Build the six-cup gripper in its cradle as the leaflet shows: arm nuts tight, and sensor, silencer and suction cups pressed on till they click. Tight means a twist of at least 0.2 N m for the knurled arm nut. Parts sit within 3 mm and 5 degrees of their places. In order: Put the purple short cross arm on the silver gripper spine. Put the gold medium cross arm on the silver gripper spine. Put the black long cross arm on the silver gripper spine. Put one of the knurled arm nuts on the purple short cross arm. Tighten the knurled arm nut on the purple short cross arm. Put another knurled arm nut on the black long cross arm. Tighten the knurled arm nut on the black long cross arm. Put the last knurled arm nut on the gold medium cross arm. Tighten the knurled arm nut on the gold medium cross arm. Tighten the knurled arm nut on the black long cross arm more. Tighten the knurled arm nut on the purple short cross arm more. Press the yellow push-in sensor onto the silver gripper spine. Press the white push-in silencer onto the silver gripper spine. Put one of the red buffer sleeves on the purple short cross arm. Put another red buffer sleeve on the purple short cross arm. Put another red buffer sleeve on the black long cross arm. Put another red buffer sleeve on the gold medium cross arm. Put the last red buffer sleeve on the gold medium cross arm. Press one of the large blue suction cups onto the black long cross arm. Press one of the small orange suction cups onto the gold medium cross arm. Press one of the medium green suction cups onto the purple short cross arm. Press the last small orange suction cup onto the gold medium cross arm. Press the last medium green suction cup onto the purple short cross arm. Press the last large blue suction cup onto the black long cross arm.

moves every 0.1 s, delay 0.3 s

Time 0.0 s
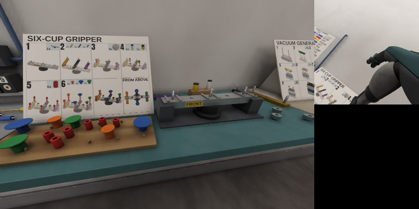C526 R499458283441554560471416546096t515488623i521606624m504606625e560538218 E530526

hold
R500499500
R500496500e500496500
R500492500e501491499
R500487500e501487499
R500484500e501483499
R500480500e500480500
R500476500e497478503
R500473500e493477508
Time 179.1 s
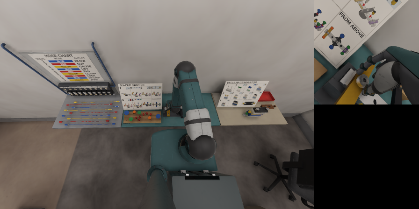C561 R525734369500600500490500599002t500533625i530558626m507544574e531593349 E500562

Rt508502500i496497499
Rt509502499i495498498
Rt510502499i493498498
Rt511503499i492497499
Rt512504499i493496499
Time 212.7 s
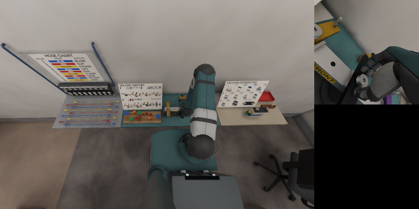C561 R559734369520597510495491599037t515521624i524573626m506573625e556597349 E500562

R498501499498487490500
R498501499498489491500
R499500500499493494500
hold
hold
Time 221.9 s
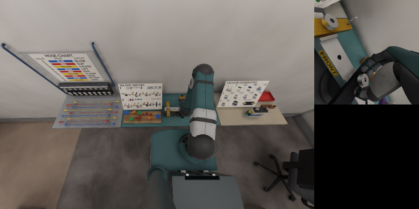C561 R559734369533594512476496597036t515521624i524573625m507573625e554597349 E500562

hold
R500500500500500500500
hold
Rt500504500i500496500m500495500
hold
R500499500t500504500i500496500m500495500
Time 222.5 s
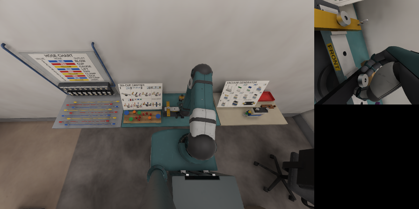C561 R559734369539591514467500594036t515521624i524573625m507573625e553597349 E500562

Rt500504500i500496500m500495500
Rt500504500i500496500m500495500
Rt500504500i500496500m500495500
R500500500499502502500t500505500i500496500m500501500
R501500500498506505500t500502500i500496500
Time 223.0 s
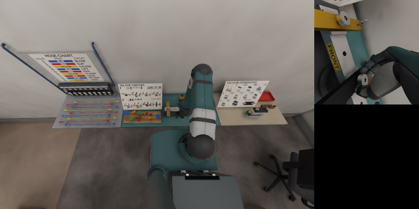C561 R559734369539591514467500594024t515527624i524566625m507566626e553597349 E500562

R501500500498509508500t500501499i499500500m500498499
R501499501498510509500t502512496i499495498m499490497
R502499501498510508500t503524492i498489497m499485495
R502499501498510508500t503526491i498488496m499485494
R502499501499510508500t504529489i498487496m500485494
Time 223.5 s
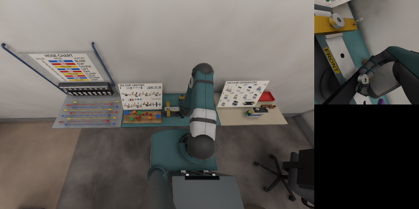C561 R558734369531595507478500598020t515529624i524564625m506566626e554595349 E500562

R502499501499511508500t505532487i497486495m499483493
R502499500499511508500t507535484i497485494m499482491
R502499500500510507500
R503499500500510507500
R503499500500511507500t511534484
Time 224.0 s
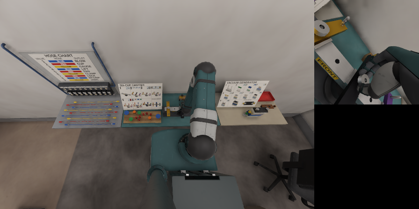C561 R558734369517599500497500600016t511531624i524561625m505564625e556593348 E500562

R503499500501511507500
R503499500501511507500
R503499500501511507500
R504499500501511507500t515534484m500481492
R504499500502511507500
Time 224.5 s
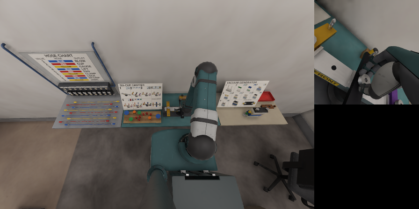C561 R558734369504600499516500599016t508532623i524561624m506565625e557593348 E500562

R503499499502511507500
R502499499502511507500t517535484
R502500499502511507500
R503500499503511507500t518535483m497480491
R503500498503511507500
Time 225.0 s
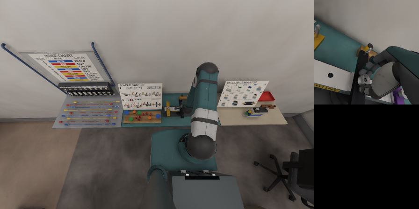C561 R558734369491600503534500594016t508532623i524561624m508565625e559594348 E500562

R503500498503511507500t510534484m497479491
R503500498504511507500
R504500498504511507500
R504500498504511507500
R504500497505511508500t507532485m497478490
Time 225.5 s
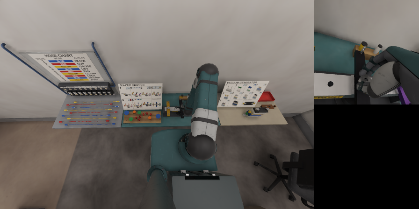C561 R558734369480597513552500586015t515532624i524559624m508566625e560596348 E500562

R504501494505511508500t494526487i498489496m497480492
R502501491504509506500t493514493i498489496
R500501491
R500502491499502501500t495514492i498485494m499482491
Rt496514492
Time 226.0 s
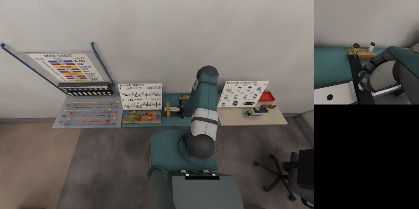C561 R559733370471592527566499575000t525552617i522557624m506560625e561600347 E500562

hold
R499499500500500500500
Rt495514492i498483493
hold
Ri499482493
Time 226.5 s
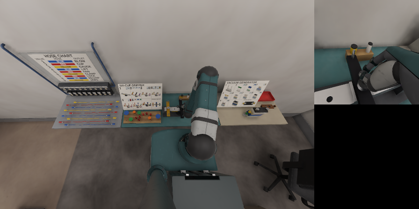C561 R559733371471592528568499574000t524553617i522559625m501557624e561600347 E500562

R498500497
R499500499500500500500
Rm504485493
Rt496514491i496482493
R498499499
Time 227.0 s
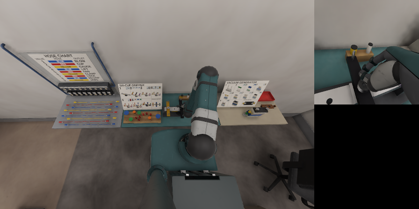C561 R559733371471591528568499574000t523554617i524559625m502555623e561600348 E500562

Rt496514490m496486492
Ri497482493m496487493
Rt497513490
Ri497483494
Rt497511491i497485495m497488493
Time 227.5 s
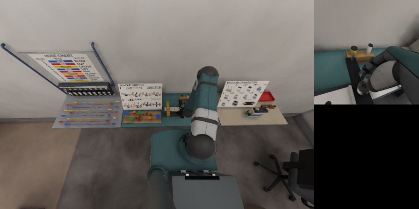C561 R560733372471591529568498573000t522554617i523559625m506552623e561600347 E500562

Rt495498498i499495499m498496497
R498500495t493477504i502510502m498511501
Rt493466506i502516503m499519502
Ri502518502m499518502
Rt496470507i500509500m499512501
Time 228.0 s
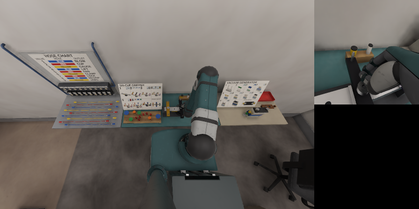C561 R560733372471591529568498573000t519549615i523559626m508555624e561600348 E500562

Rt495475506i500504499
Rt495474506i500500499m500501500
Rt494475506i500499499
hold
Ri500499499
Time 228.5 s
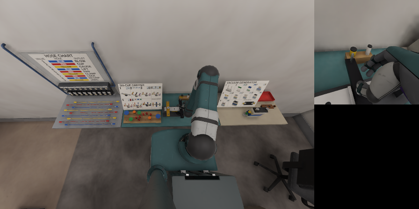C561 R560731372471591529568498573028t518531620i524575627m506573625e561598348 E500562

Rt494476504
Rt494475504
Rt494474504i500499500
R497510495498498499500t494473503
R496511492496494496500t494471502i500499499
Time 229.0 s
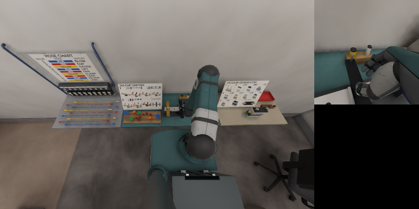C561 R560731372471591529568498573027t517531623i524574626m507573625e561598348 E500562

R495513489496491492500t493468501
R496512490496488489500t492465501
R496512491495486488500t489462501
R496511493495485487500t487459501
R497512492495485487500t485456500
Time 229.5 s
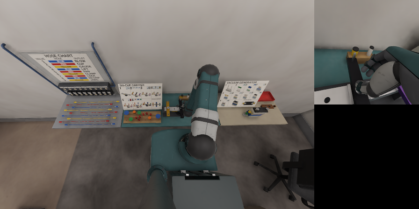C561 R559731371477594523559495580023t521534622i524572625m507573625e561597348 E500562

R497512492495485487500t484454499
R497513491495484487500t482453497
R498514490495484487500t480454497
R498514490495484487500t479456496
R499515490496484487500t479459497
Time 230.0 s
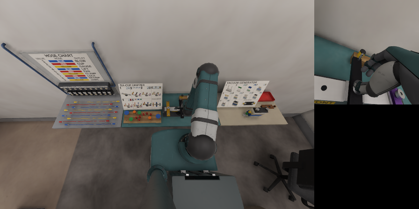C561 R559730372494599514534489593026t522531623i524572625m507573625e559594348 E500562

R500515491496484487500t479462497
R500511498498484487500t494492499
R498501500498484487500t509521502
R497499499498484487500t512525503
R497499500498485488500t510519501
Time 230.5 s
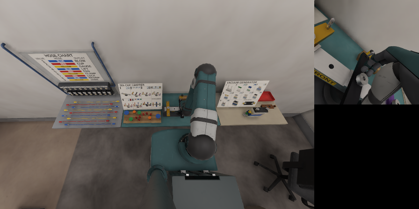C561 R559734369514599508504491600063t502494622i524572625m507573625e556597348 E500562

R498500500498485488500
R498501500499486488500
R498501500499488490500
R499501500499491493500
R500500500499495496500
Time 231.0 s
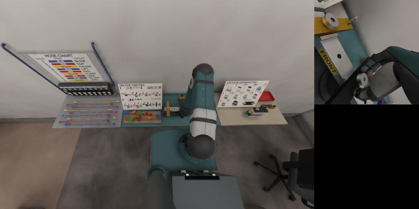C561 R558734369533593512475497597037t515520625i524572625m507573625e554597349 E500562

hold
hold
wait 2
R500501500t500506500i500496501m500495500
hold
R500501500t500506499i500495500m500495500
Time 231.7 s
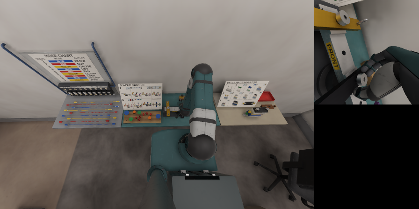C561 R559734369539591514466500594037t515521625i524572625m507573625e553597349 E500562

Rt500506500i500493500m500495500
Rt500505500i500493500m500495500
R501501499500501501500t500504500i500494500m500494500
R501501499499505504500t500502499i499497499m500499499
R502501500497508507500t501515495i498491497m499494497
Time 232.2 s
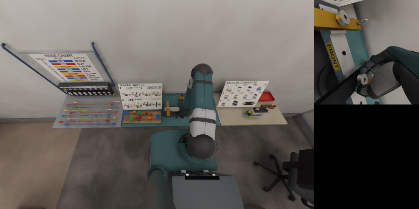C561 R559734369539591514466500594022t515528625i524566626m507565626e553597349 E500562

R502500500497510508500t503528489i497484494m499487493
R502500500498510509500t505536483i497480492m499483492
R502499501498510508500t505535484i497479492
R502499501499510508500t506534484
R502499500499511508500t507534484
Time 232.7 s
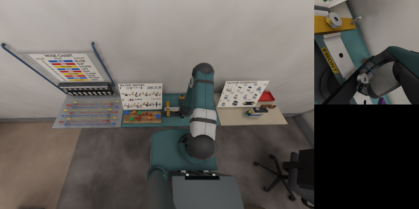C561 R559734369529595506480500598017t514531624i524564626m506563624e554595349 E500562

R502499500499511508500i496481493
R501499500500510507500
R501499500500510507500
R502499500500510507500t511534484
R502499500500510507500
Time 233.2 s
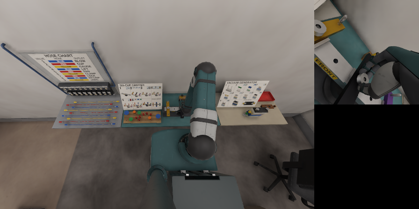C561 R558734369515599501499500600016t511532624i525563625m506562624e556594348 E500562

R502499500501511507500
R502499500501511507500t514534484
R502499500501511507500
R502499500501511507500
R502499499502511507500t517535484m499484493
